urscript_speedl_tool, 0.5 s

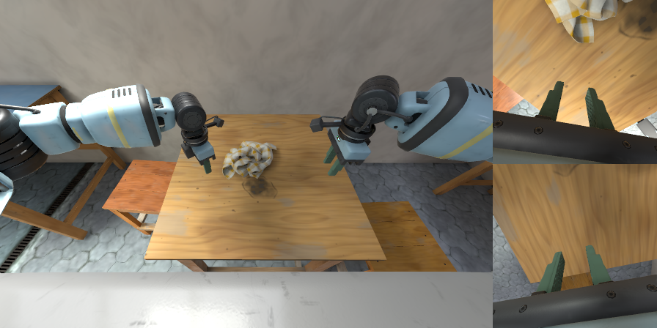R 246 380 294, -1 100 0, 1 0 100, 34. L -140 438 340, -1 100 0, 57 0 -82, 35. Base. Head 0 52. Camera 1306, 0 78 62, 100 0 0

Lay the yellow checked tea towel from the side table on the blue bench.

speedl(in_tool([0.000, 0.000, 0.000, 0.00, 0.00, 0.00]), a=5) # right
rq_move(177) # right
speedl(in_tool([0.141, 0.020, 0.104, 0.00, 0.01, -0.40]), a=5) # left
rq_move(174) # left
set_base([0.000, 0.000, 0.000])
set_head([0.00, 0.00])
